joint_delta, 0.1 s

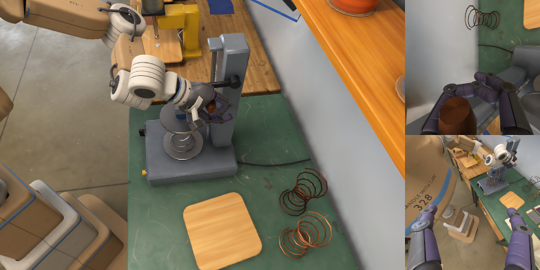R joints 117 32 -77 87 -74 60 159, 326 -77 613, -31 70 -64, 94 31 -12, 126, tips 0 -74 146, 0 74 147. L joints 29 54 -49 112 70 -94 20, 461 521 322, 55 57 -61, -43 -43 -79, 0, tips 0 11 142, 0 22 93. Torso joints 731. Camera 635 143 825, -32 47 -83, 80 60 3

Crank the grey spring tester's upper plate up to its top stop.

R503494490488499504491500 L393307777391412644337500t500499499i500503502
